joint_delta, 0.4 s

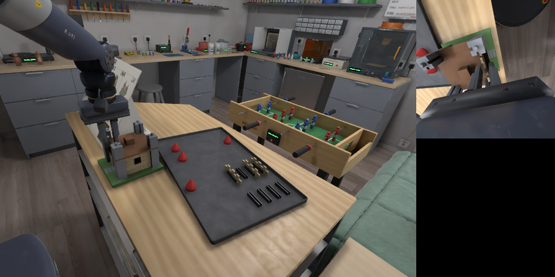R joints -44 29 92 0 59 -46, 364 297 107, 0 0 -100, -100 0 0, 17. Torso joints 444. Base. Camera 238 -267 429, 56 66 -50, 78 -62 6

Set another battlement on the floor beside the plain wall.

R514474475500551488500 B500500500
